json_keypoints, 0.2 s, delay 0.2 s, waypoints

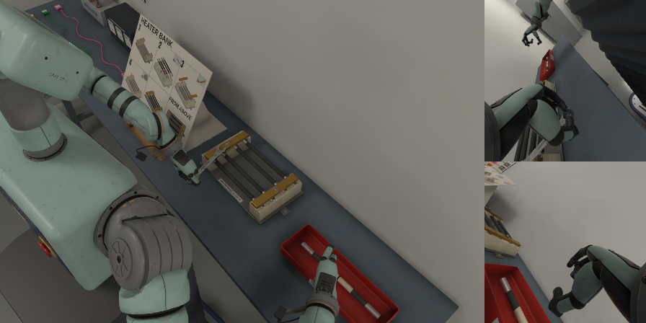R 319 -395 143, 62 25 -74, 69 27 67, 28, tips 13 11 90, 13 67 92, 5 36 63. L 310 64 57, 10 -3 -99, -9 100 -4, 7, tips 16 -25 91, 15 -51 93, 6 -38 53. Base. Camera -108 -540 1011, 46 44 -77, 67 -74 -1
{"right": {"points": [244.3, -424.5, 232.5, 302.5, -401.5, 127.3, 335.8, -388.6, 159.6], "thumb": [12.9, 11.0, 90.4], "index": [12.9, 67.3, 91.6], "middle": [5.4, 36.3, 62.6]}, "left": {"points": [298.8, 67.6, 176.6, 309.1, 76.9, 56.7, 311.4, 50.3, 57.8], "thumb": [15.6, -25.2, 90.7], "index": [15.4, -51.1, 92.6], "middle": [5.6, -38.1, 53.1]}, "base": [0.0, 0.0, 0.000]}

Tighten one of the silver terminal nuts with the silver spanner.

{"right": {"points": [244.4, -424.4, 232.5, 302.8, -401.3, 127.4, 335.9, -388.4, 159.6], "thumb": [13.0, 10.6, 91.1], "index": [12.8, 67.4, 91.6], "middle": [5.4, 36.3, 62.7]}, "left": {"points": [306.4, 43.7, 177.7, 316.9, 51.7, 58.0, 321.7, 32.3, 58.8], "thumb": [16.6, -42.7, 79.9], "index": [18.8, -32.2, 79.9], "middle": [5.7, -37.1, 53.0]}, "base": [0.2, -0.1, 0.001]}
